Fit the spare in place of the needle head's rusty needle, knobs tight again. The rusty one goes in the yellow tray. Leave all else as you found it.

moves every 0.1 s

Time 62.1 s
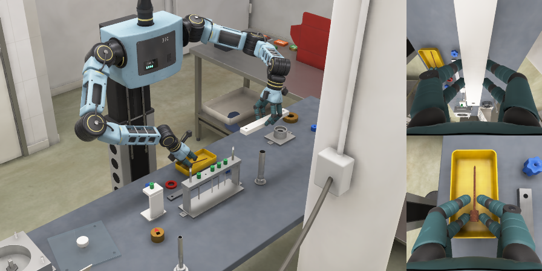C532 R488808695541582540570500428013t519485631i519514631m481517631r481483631e401734642 L564754689481597483567500426027t519521630i519478631m481478631r481521630e557708773

Rt500493500
hold
hold
hold
hold
R499489500
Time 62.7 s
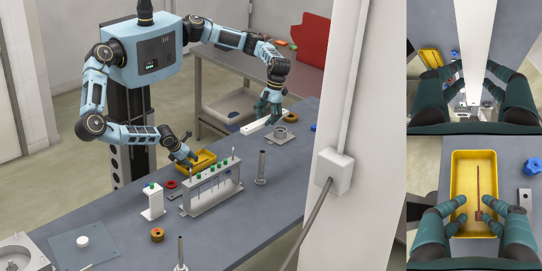C532 R488807695541582540570500428024t519480631i519520631m481520631r481480631e401734642 L564754689481597483567500426027t519521630i519478631m481478631r481521630e557708773

R498476499
R498456496500501501500
R496442493499502501500
R492434484499504502500
R487434474499506502500t500497500i500503500m500503500r500497500
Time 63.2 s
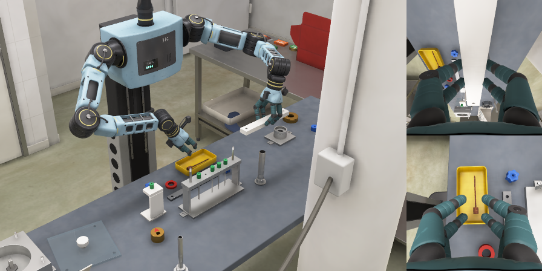C532 R486787691542583538567500426024t519480631i519520631m481520631r481480631e398727637 L564754689481597483567500426027t519521630i519478631m481478631r481521630e557708773

R482443459499509503500
R477455447499511504500
R473469438498513505500
R471479432498515505500
R470486430498516504500
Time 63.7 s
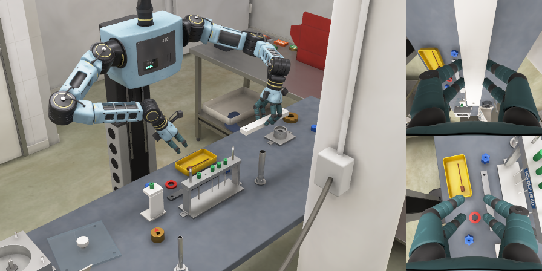C532 R477771667543586528553502415030t519477631i519523631m481523631r481477631e381711634 L564754689481597483567500426027t519521630i519478631m481478631r481521630e557708773

R469489429498516504500
R469490429498516503500
R470490429498516503500
R471496431498516503500
R473503436498515502500
